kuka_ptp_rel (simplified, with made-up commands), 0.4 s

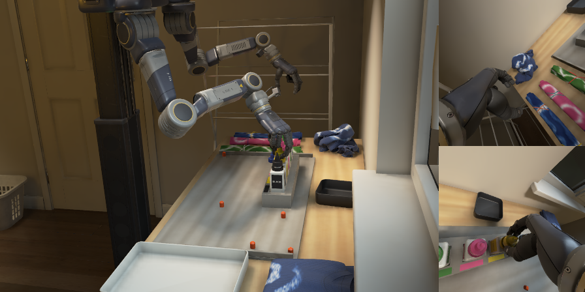R joints 34 38 -84 93 1 -93 86, 492 -131 153, 0 1 -100, 82 -58 -1, 22, tips 14 28 124, 23 65 125, 5 65 125, -10 43 56, -22 42 51. L joints 87 50 -69 84 67 -70 -32, 463 459 227, 0 0 -100, -97 26 0, 60, tips 15 -9 124, 24 -84 125, 7 -84 125, -10 -40 66, -22 -39 60. Torso joints 735. Base. Camera 652 -1601 674, -22 92 -32, 97 22 -5

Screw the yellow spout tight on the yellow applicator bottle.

R: PTP_REL {A1 -6.67, A2 -0.07, A3 5.56, A4 -3.89, A5 -0.87, A6 -6.43, A7 7.74}
R: GRIP(6.8)
L: PTP_REL {A1 0.13, A2 -0.05, A3 -0.03, A4 0.19, A5 -0.04, A6 -0.05, A7 0.05}
L: GRIP(60.0)
